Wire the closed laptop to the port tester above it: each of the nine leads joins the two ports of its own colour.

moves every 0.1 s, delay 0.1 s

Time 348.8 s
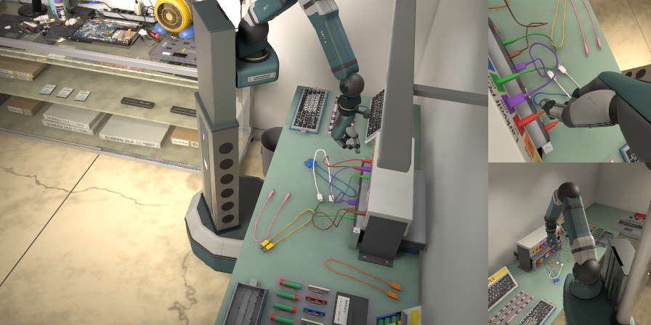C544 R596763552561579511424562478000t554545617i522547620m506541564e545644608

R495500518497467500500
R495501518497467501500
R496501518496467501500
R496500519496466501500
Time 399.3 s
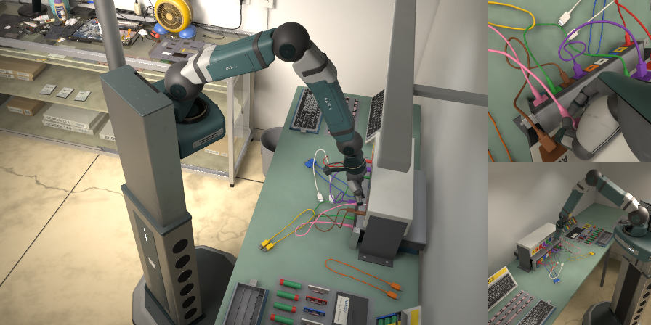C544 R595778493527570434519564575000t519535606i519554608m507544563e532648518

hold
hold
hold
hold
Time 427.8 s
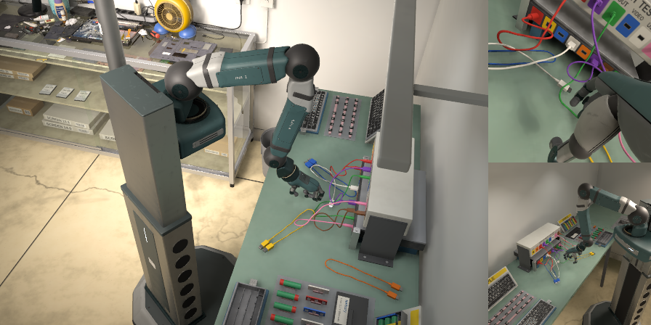C544 R558806527504599513595500470032t516514611i516579611m506543574e541667524

Rt501511496i501490496
Rt500506498i501496498m500500499
Ri501496499m500501500
Ri500498500m500500501
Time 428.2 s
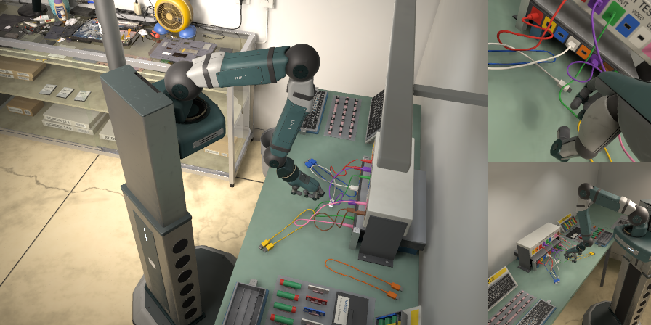C544 R558806527504599513595500470019t517523606i517570607m506544574e541667524

Rt500501500
Rt500502500
Rt501508498i502491497m500500498
Rt500501500i500499500m500501500
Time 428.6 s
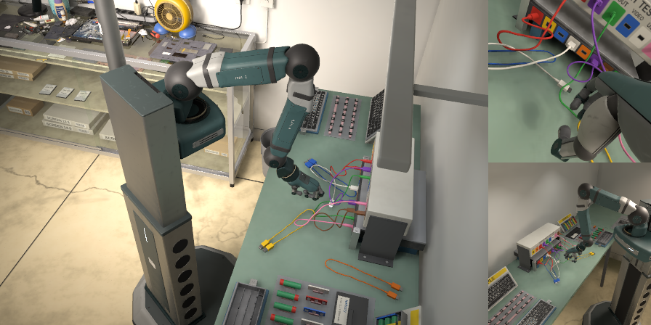C544 R558806527504599513595500470012t517527605i518565606m506543574e541667524

Ri499502501
Rt500497501m500500501
hold
hold
R508502505500499500500
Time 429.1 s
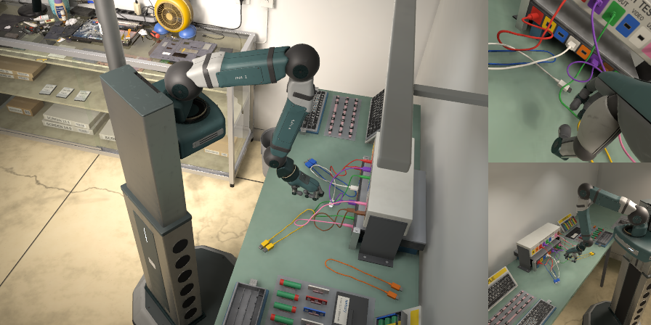C544 R558806527504599513595500470016t517525606i517569608m507544575e541667524

R516504510501498500500
R524506514501497500500
R528507516502497500500
R528508512
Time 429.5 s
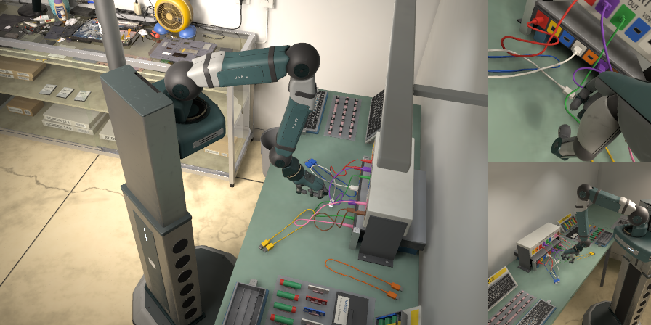C544 R567808533504599514596500473016t517525606i517569608m507544575e542668529

R527508506
R525507499
R522507495500501499500
R518506492500502499500
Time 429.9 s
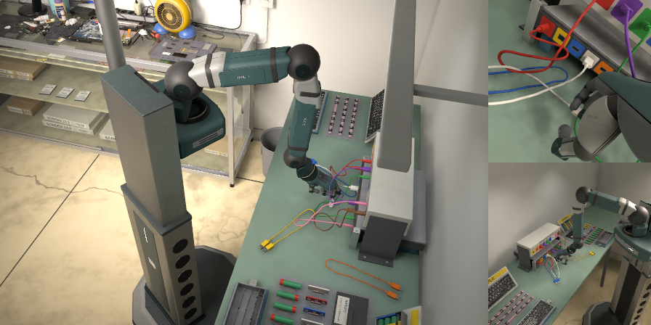C544 R577811534504599515596501474016t517525606i517569608m507544575e543672530

R514505491
R508506492500502500500
R503508493
R500506494500501500500
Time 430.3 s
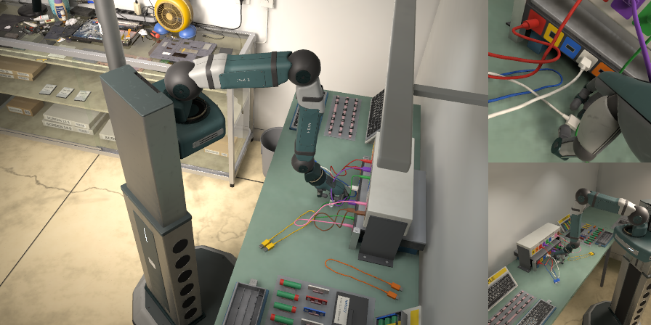C544 R582814531504599515596500471016t517525606i517569608m507544575e543675528

R499503494500501500500
hold
hold
hold
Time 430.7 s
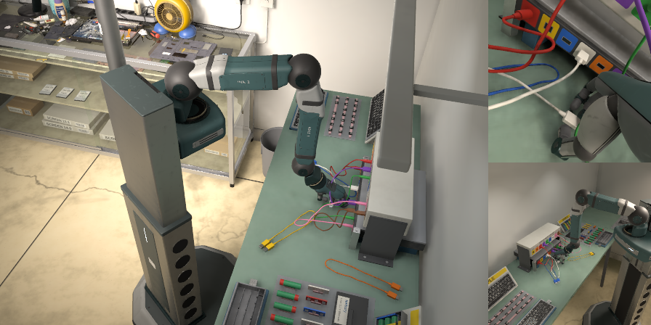C544 R582815529505599515595500470016t517525606i517569608m507544575e543676527

Rt501505500i501495500
hold
Ri501495500
Rt500502500i500495500
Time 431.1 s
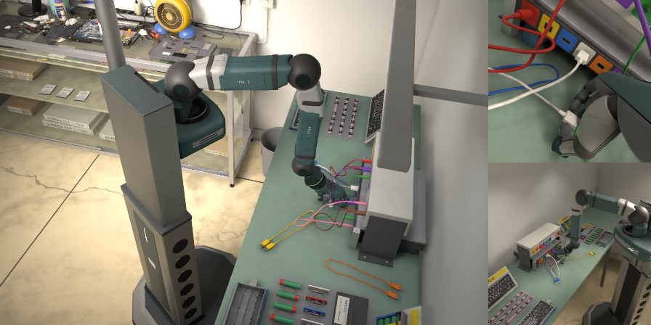C544 R582815529505599515595500470010t518529606i518565608m507544574e543676527

Ri500495500
Rt500502500i501495500
Rt500503500i501495500
Rt500501499i500498499
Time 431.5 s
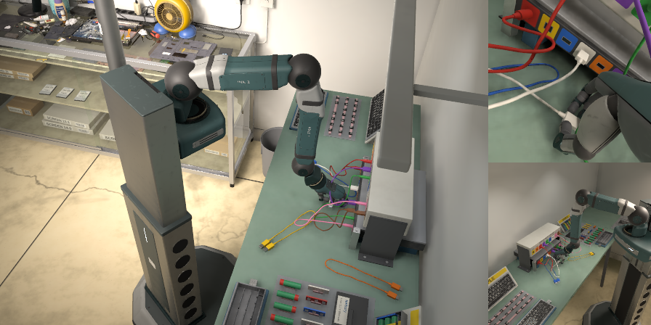C544 R582815529505599515595500470006t518530607i518560608m507543574e543676527

Rt500504498i500495497m500500498
Rt501507497i501493496m500500497
Rt501508497i502492496m500500497
Rm500500497
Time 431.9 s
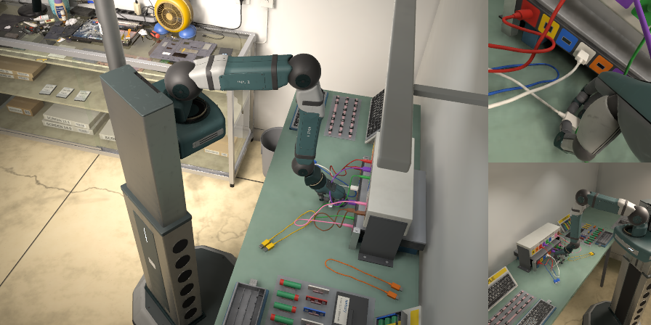C544 R582815529505599515595500470005t518532607i518559608m507544572e543676527

Rm500500497
Ri501491496m500500497
hold
Rm500500497
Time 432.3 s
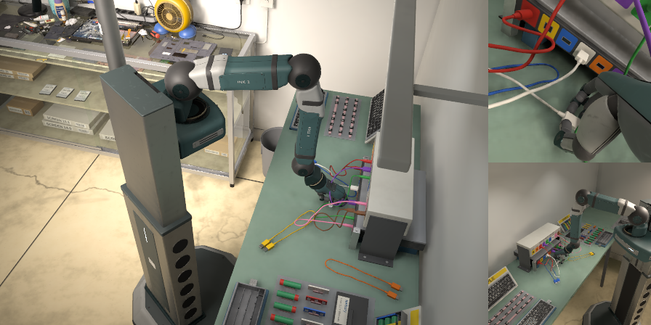C544 R582815529505599515595500470004t518532607i519559609m507544568e543676527

R499501502
R497501505501500500500t500508496m500500497
R495501509
R493500512501499500500m500501497
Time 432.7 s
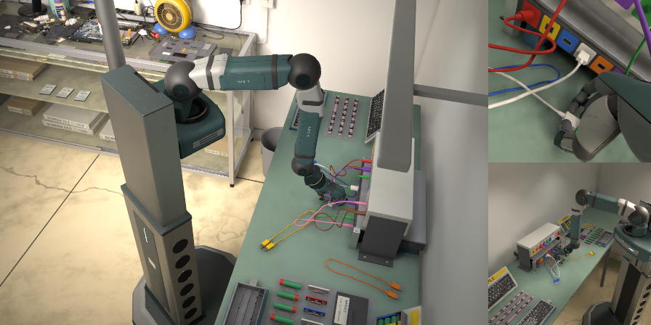C544 R581815530505599516595500470004t518532607i518559609m507544565e543676528

R490500515501498500500
R487500517500497500500
R484500517500497500500
R481499515501498499500
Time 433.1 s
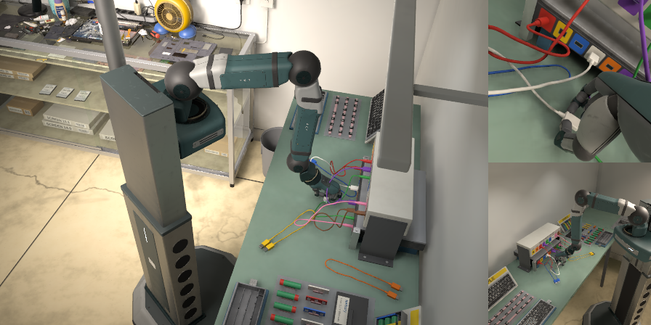C544 R575815537504598517597500474005t518532607i518559609m507545563e544675532

R477499512503501499500
R474499509505505499500
R472500506507508498500
R470500503508510497500
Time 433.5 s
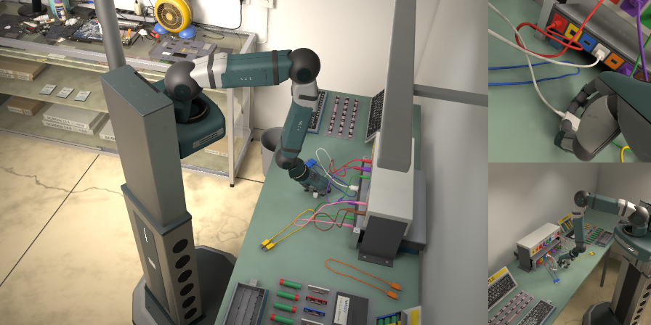C544 R566814541507597522595500470005t518532607i518559609m507545563e544677534

R470500500509512496500
R471501497509513495500
R473502496509512495500
R475502495508511496500
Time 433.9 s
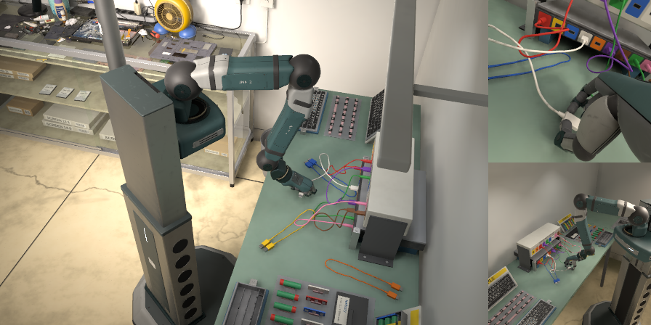C544 R554814540517593532589499454005t518532607i518560609m507545563e544684533

R479503495507510497500
R483503495505508497500
R489503496503505498500
R495502498
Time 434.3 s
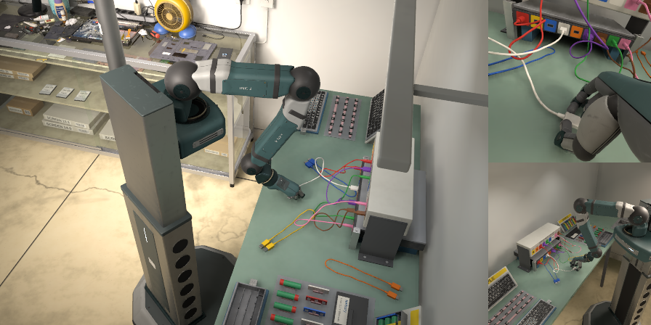C544 R546815539526589538582500443005t518532607i518560609m507545563e545690530

hold
R500501500500500500500
hold
R500500500
hold
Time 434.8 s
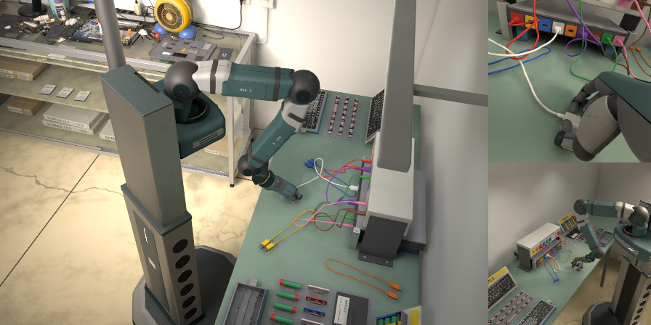C544 R545815538527588538581500442005t518532607i518560609m507545563e545690530

hold
hold
Rt500505498i501494497
Rt500501500i500499500
Rt500498500i500502500
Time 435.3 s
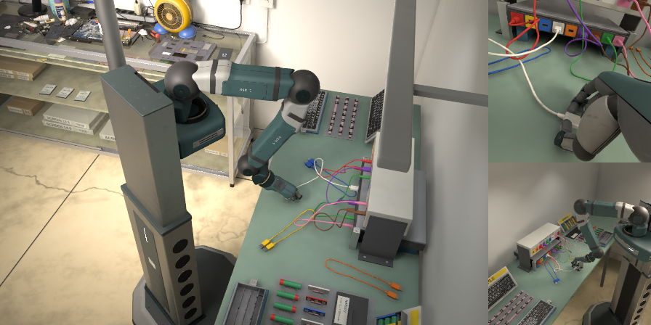C544 R546815538527588538581500442005t518532607i518560609m507545563e545690530

Rt500496500i500504500
Rt499493500i499509499m500500502
Rt499492501i499509499m500499506
Rt499497500i499505499
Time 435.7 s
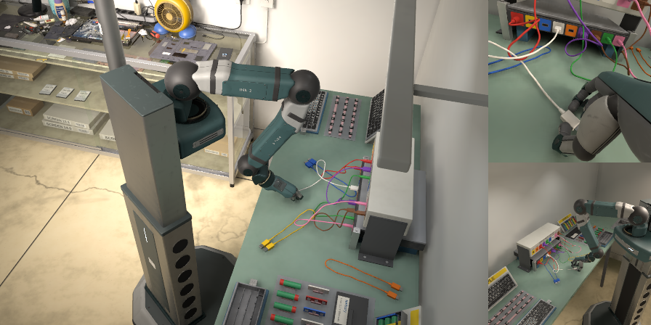C544 R546815538527588538581500442016t517525607i518568608m507544565e545690530

Rm500500506
Rt500501499m500500506
hold
hold
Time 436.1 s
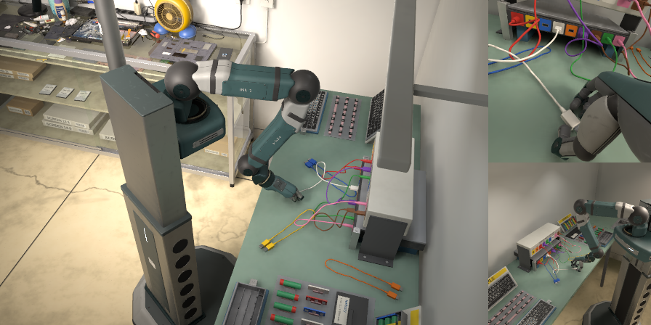C544 R546815538527588538581500442017t517525606i517570608m507544573e545690530

hold
R500495500
R500489500
R499481499498498502500
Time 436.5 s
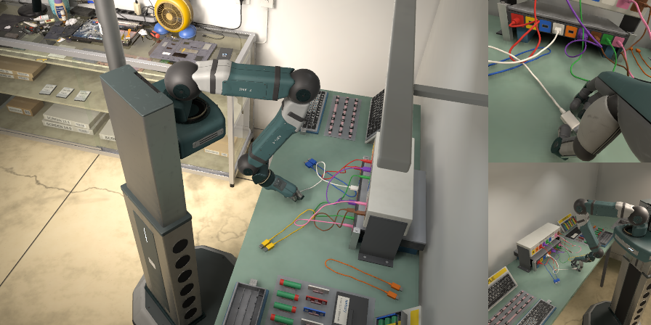C544 R546813538527588538581500442017t517525606i517570608m507544574e545688530

R498475498495495505500
R498478496490489511500
R496486493486483517500
R495492491485479520500
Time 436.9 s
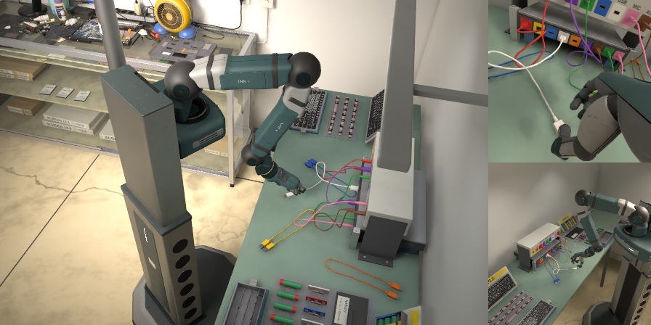C544 R544805536508596528589506455017t517525606i517570608m507544574e542671529

R495495490486477520500
R495496490488476520500
R495496490490475520500
R496497490492474520500
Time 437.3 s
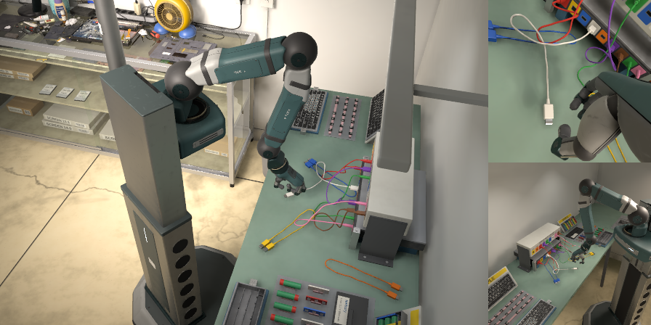C544 R540803531474596506595527485017t517525606i517570608m507544574e538657527

R501497490494474519500
R511498489496473519500
R521499488498473518500
R529500489500477516500
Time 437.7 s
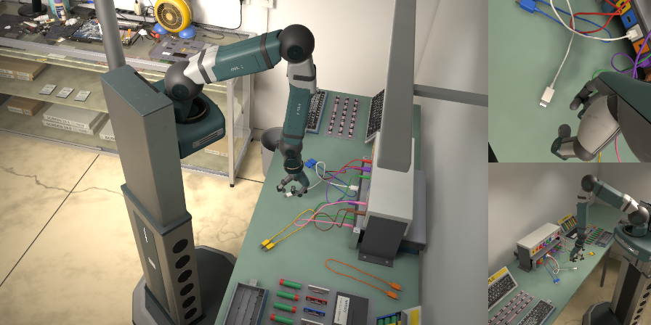C544 R544802525451586484584551518017t517525606i517570608m507544574e537654526

R530500492501482512500
R519500496501490507500
R506500499
hold
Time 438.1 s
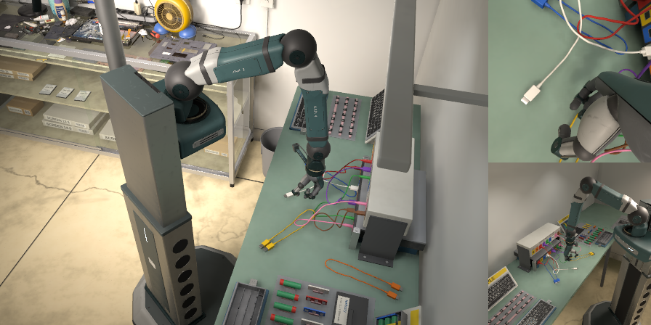C544 R552802523444580476573561532017t517525606i517570608m507544574e538657526

R499500500500500499500
hold
R500500500
Rt503503504i503494503m499495492
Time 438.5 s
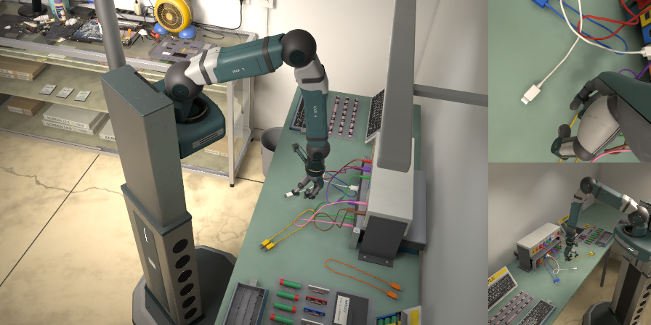C544 R552802523445580476573560532016t517525606i517569608m507543573e538657526

Rt509518503i504491503m499497490
Rt509520502i504490503m499498492
Rt508522499i502490502
Rt506517498i500490501
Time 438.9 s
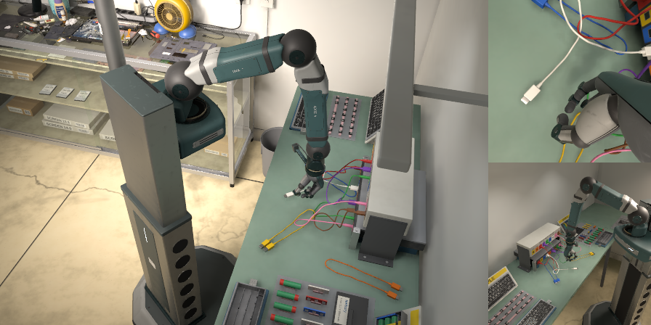C544 R552802523445580476573560532000t526544610i522558612m506540564e538657526

Rt505511500i499490501
Rt504506502i499490500
Rt504503503i499490500
Rt503500504i499490499
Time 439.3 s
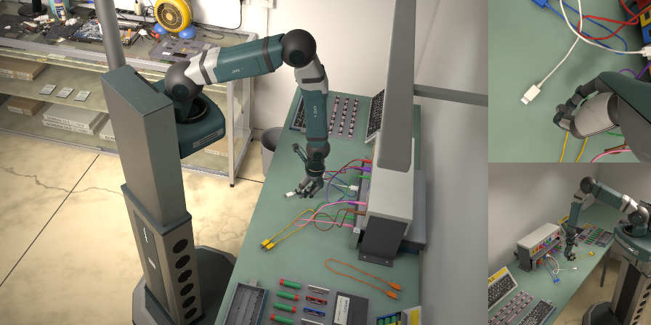C544 R552802523445580476573560532000t533552613i521550616m505540564e538657526

Rt503499504i499490499
Rt503498504i500494501
Rt503498503i500499503
Rt503497502i500503504
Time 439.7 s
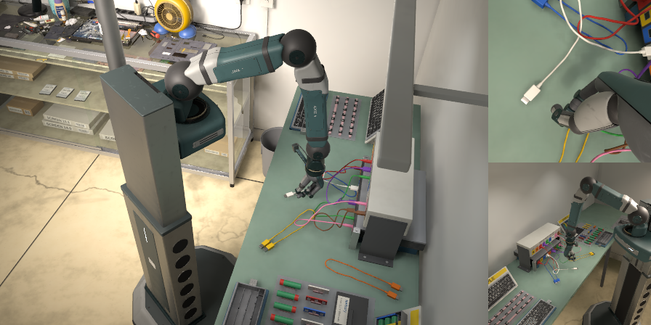C544 R552802523445580476573560532000t538548619i520544619m505540564e538657526

Rt493498503
Rt503497501
hold
Rt506498500
Rt506499499
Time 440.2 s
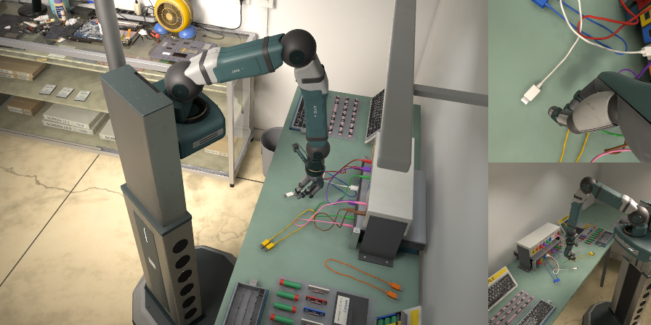C544 R552802523445580476573560532000t541546620i520545620m505540564e538657526

Rt507499499
Rt507500498
Rt507500498
Rt507501498
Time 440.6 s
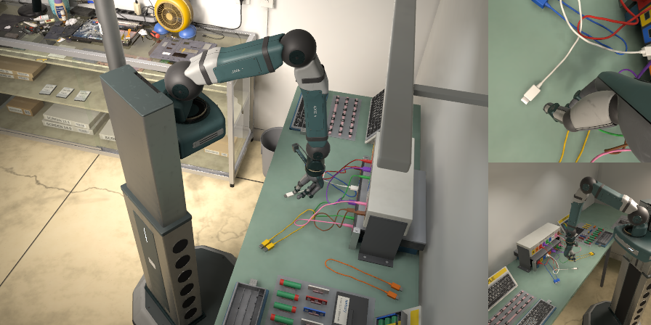C544 R552802523445580476573560532000t548545618i520545620m505540564e538657526

hold
Rt503500499
hold
hold
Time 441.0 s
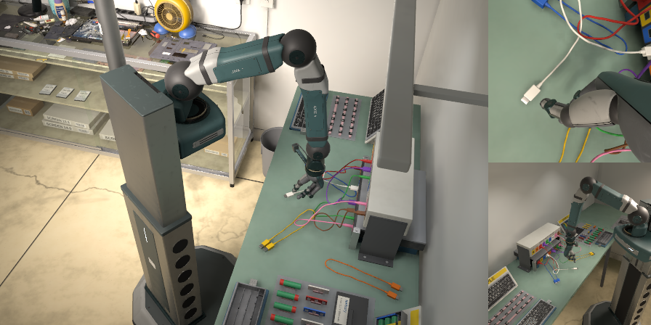C544 R552802523445580476573560532000t554546617i520545620m505540564e538657526

R498504506
R495507512
R492511518500501500500
R491513520t500501500
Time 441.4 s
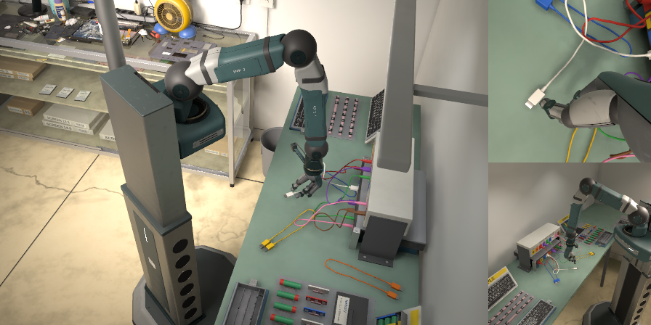C544 R550804527445580476574560531000t555545617i520545620m505540564e539659529

R493515517
R496515511
R498513505
R499510501
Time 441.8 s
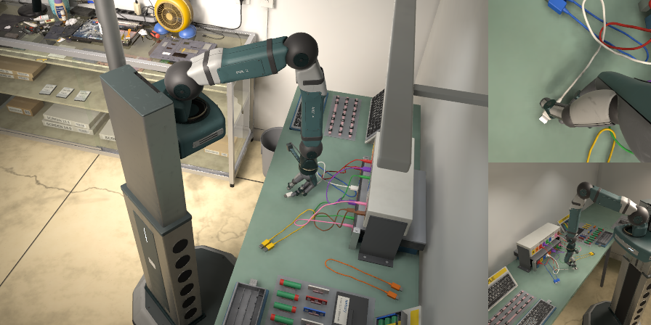C544 R548810532445580477574560531000t555546617i520545620m505540564e541664533

R500507500
R500505500t500499500
R500503500
hold
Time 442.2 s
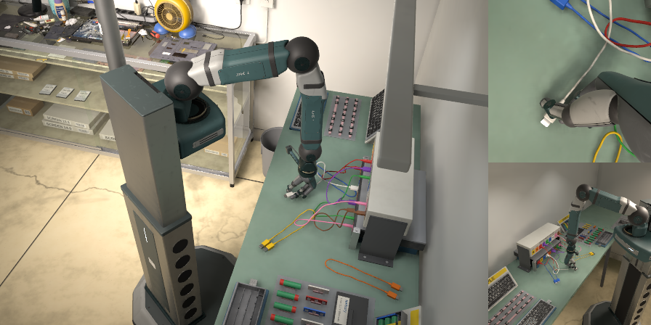C544 R548813532445580477574560531000t555545617i520545620m505540564e542667533

Rt500501500i501500500
hold
Rt488506501i501501500
Rt486505502
Rt487504502i500502501
Rt486504501i499501501
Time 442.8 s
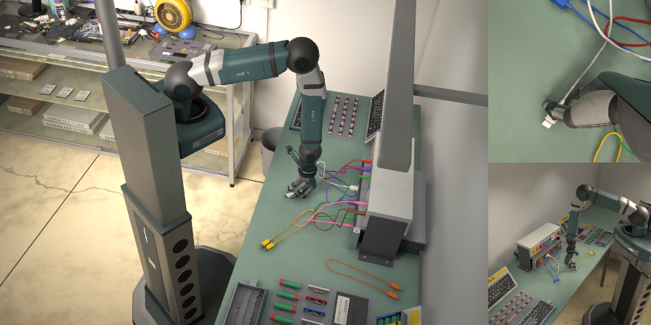C544 R548813532445580477574560531000t549547618i521545619m505540564e542666533

Rt486504502
Rt486503502
Rt487504501i500500501
hold
hold
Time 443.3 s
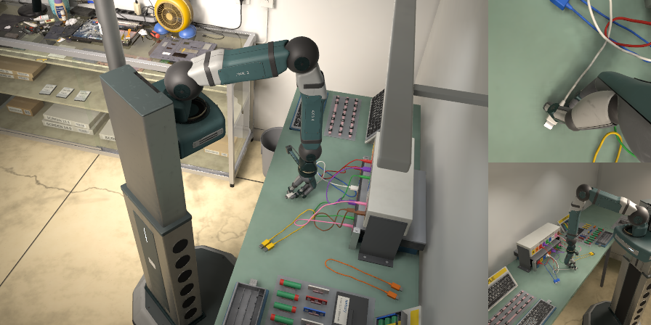C544 R548813533445580477574560531000t547546619i520545620m505540564e542666533

hold
R499497500
R499492500
R500481500
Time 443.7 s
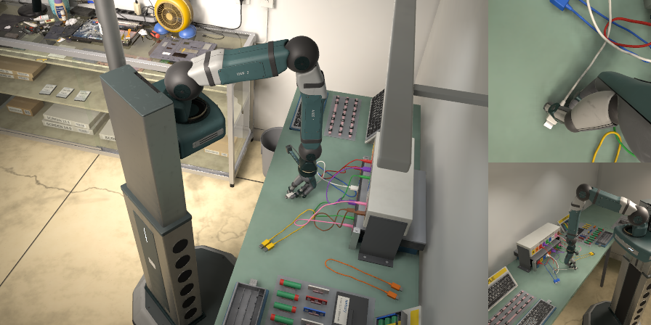C544 R547811533445580477574560531000t547546618i520546621m505540564e541665533

R500469500500498500500
R500457501500490500500
R499450501500480501500
R498449502500473501500
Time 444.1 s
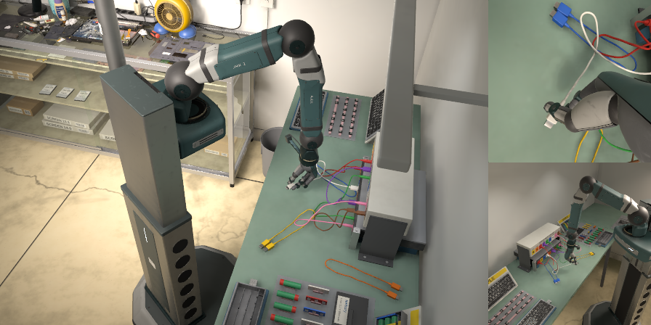C544 R548791532451580466566560545000t546546618i520547621m505540564e535649534

R498451502500470501500
R501455501500469501500
R504459498500469501500
R510467493500469501500
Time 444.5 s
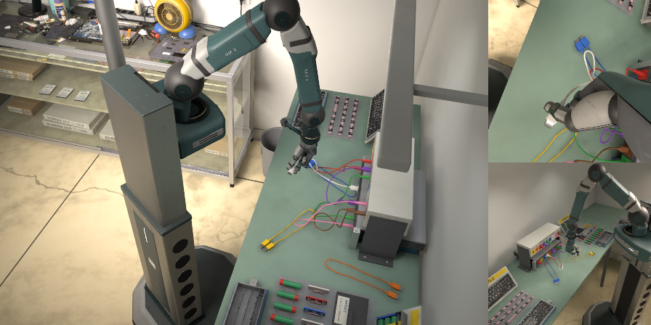C544 R549775532468580449543560568000t546546618i520547621m505540564e524633536

R517475489500469500500
R524483485500469500500
R528488482500469500500
R529490480500469501500
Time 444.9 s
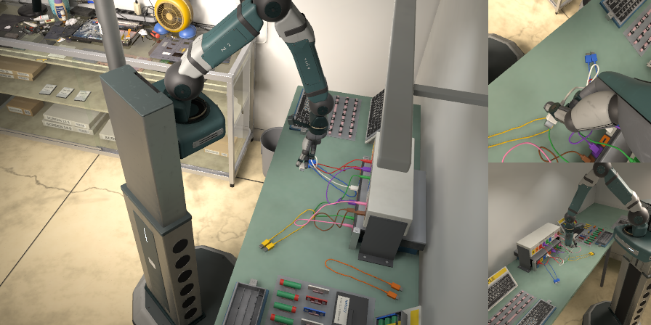C544 R559766526494580440508560579000t546546618i520547621m505540564e520630534

R529490480500468500500
R529490480500468500500
R529491480500469500500
R528494481500469500500
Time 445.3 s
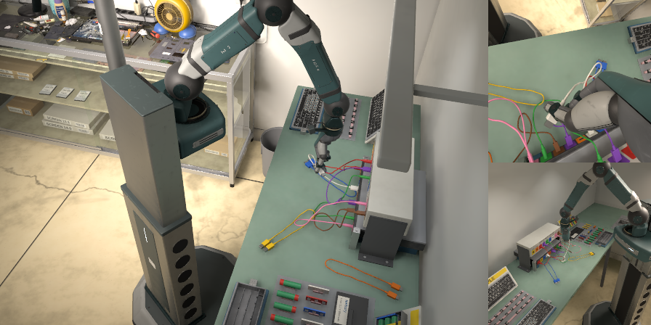C544 R572762517521580444471560575000t546546618i520547622m505540564e521631531

R525498483500468500500
R521503486500469500500
R519507489500469500500
R518511491500469499500
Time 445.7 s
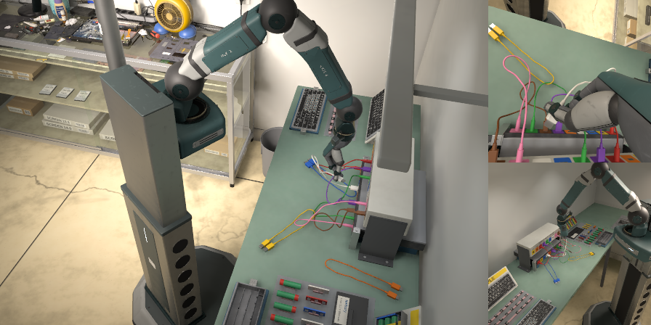C544 R583763512544580459441560554000t546547618i520547622m505540564e525635527

R518515492500470499500
R517519493500478500500
R515520495500487500500
R512518496500494499500
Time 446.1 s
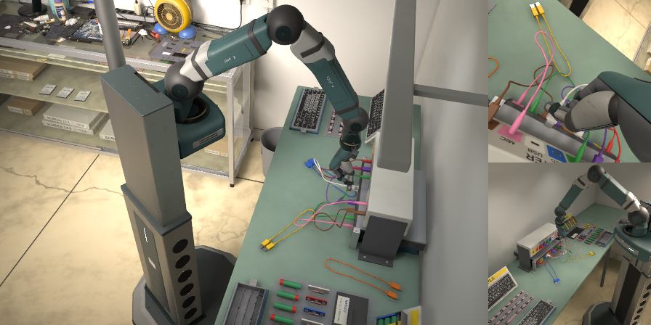C544 R591770510555580476426560532000t546547618i520547622m505540564e530642525

R508514497
R504508499500500500500
hold
hold
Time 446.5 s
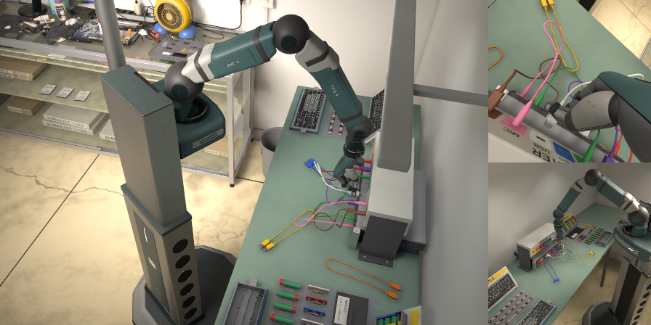C544 R593774509555580477426560531000t546547618i520547622m505540564e532646524

hold
R501499499
R504499499
R508499498
R510498497
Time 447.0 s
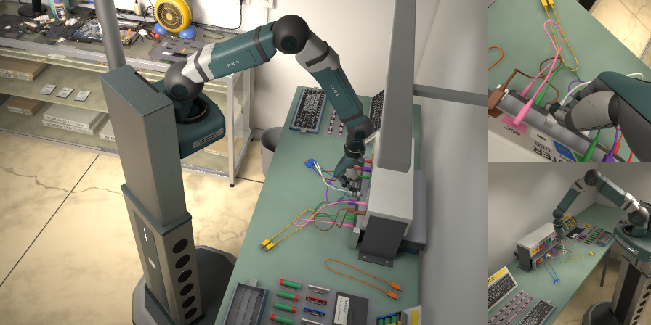C544 R595774509555580477426560531000t546547618i520547622m505540564e533647524

R509498497
R506500498
R505500499
R504500499500499499500
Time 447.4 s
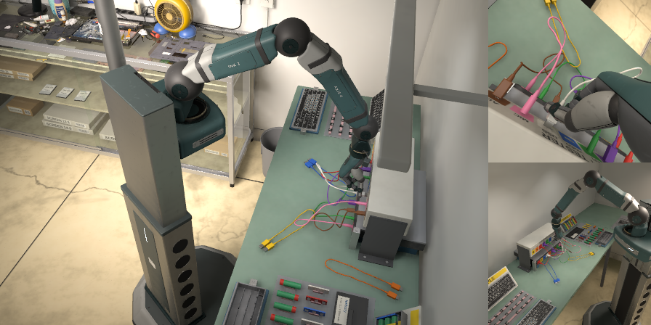C544 R598774508555580477426560531000t546547618i520548622m505540564e533649524

R504500499499499495500
R503500499498500491500
R502500499498500489500
R502501499498500488500
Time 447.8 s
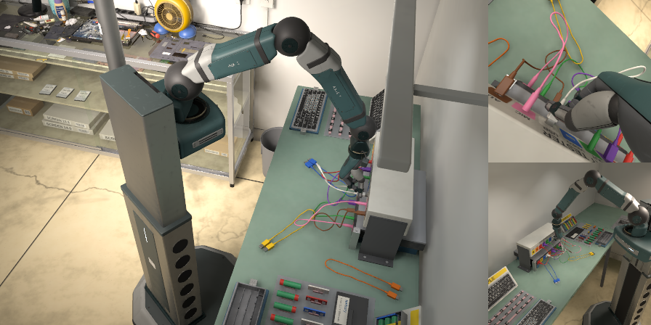C544 R598774508563574476433568530000t546548618i520550623m505540564e532646524

R502501499498500488500
R502500500498500489500
R502500500498500488500
R502500499498500488500
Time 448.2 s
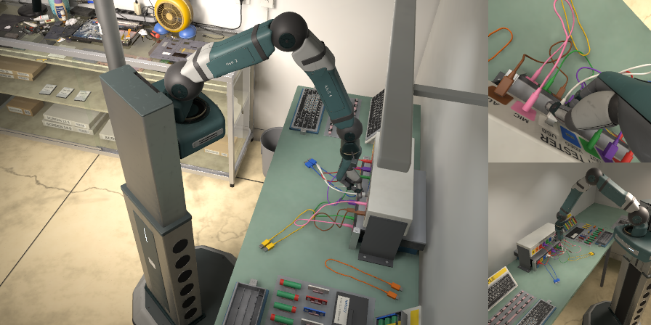C544 R598774508573564474443577529000t546548618i520551623m505540564e531644524

R502500499498500488500
R502500499498500488500
R502500499498500488500
R502500499498500488500
